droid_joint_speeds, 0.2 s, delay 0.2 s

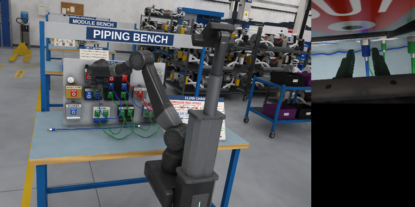R joints -36 45 55 -15 62 41, 684 313 242, 38 0 -92, 0 -100 0, 30. Torso joints 489. Base. Camera -1044 588 753, 89 -35 -30, -34 -94 11

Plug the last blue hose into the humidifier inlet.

[-0.22, 0.22, -0.35, 0.12, 0.07, -0.52, 0.65, 0.000, 0.000, 0.000, 0.00]
